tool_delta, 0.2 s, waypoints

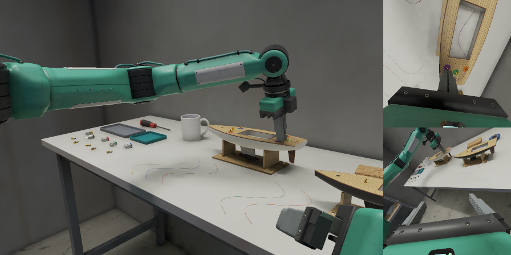R 133 178 232, -1 43 90, 89 42 -19, 110. L 236 239 803, 16 98 14, 70 -21 69, 1. Camera 1153, -1 25 97, 100 4 0

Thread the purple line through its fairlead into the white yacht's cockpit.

R500500500500500500500 L500500501500500500508
